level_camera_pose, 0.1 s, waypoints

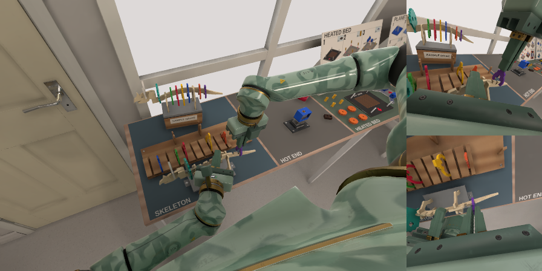R 128 498 359, 0 100 0, 92 0 39, 5. L 47 523 330, 17 15 97, 98 0 -17, 0. Base. Head -28 52. Camera 644, 0 79 62, 100 0 0
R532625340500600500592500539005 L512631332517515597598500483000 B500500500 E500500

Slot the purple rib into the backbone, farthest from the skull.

R532627340500600499592500539000 L512633332517517597599500483000 E502498
